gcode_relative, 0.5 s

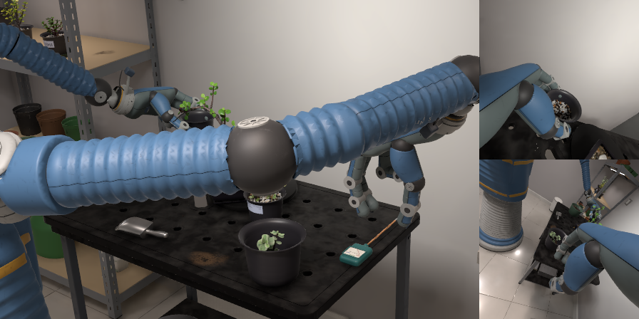R 561 -714 271, 0 -1 -100, 12 99 -1, 58, tips 26 33 198, 42 117 200, 11 117 199, -18 65 106. L 967 131 149, 27 -77 -58, -94 -34 1, 81, tips 26 -19 198, 42 -126 200, 11 -126 199, -19 -68 90. Camera -596 -1310 949, 71 58 -40, 61 -79 -6

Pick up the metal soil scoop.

T1 G91 G1 X-0.5 Y-0.2 Z0.2 A0.0 B0.0 C0.0 S57.9
T2 G91 G1 X17.5 Y-15.5 Z-42.6 A0.1 B-0.1 C0.3 S66.2
